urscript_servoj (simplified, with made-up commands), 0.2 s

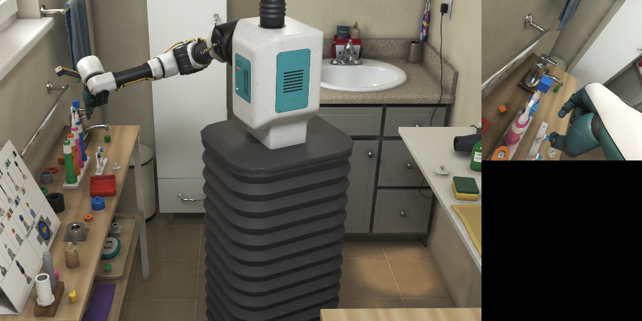R joints -9 67 92 29 -94 122, 318 -673 217, 13 -9 -99, -44 -90 2, 15, tips 15 26 124, 15 68 125, 6 44 74, -10 40 66, -21 39 59. Torso joints 426. Base. Camera 745 1367 1040, -39 -81 -44, -90 44 0
servoj([-0.1490, 1.1617, 1.6056, 0.5018, -1.6414, 2.1297])
rq_move(216)
set_thumb([0.015, 0.026, 0.124])
set_index([0.015, 0.068, 0.125])
set_middle([0.006, 0.044, 0.074])
set_ring([-0.010, 0.040, 0.066])
set_little([-0.021, 0.039, 0.059])
set_torso([0.426])
set_base([0.000, 0.000, 0.0000])

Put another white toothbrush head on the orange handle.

servoj([-0.2944, 1.1361, 1.5975, 0.4532, -1.4768, 2.2432])
set_index([0.015, 0.067, 0.125])
set_middle([0.006, 0.043, 0.074])
set_little([-0.021, 0.039, 0.060])
set_base([0.000, 0.000, -0.0001])
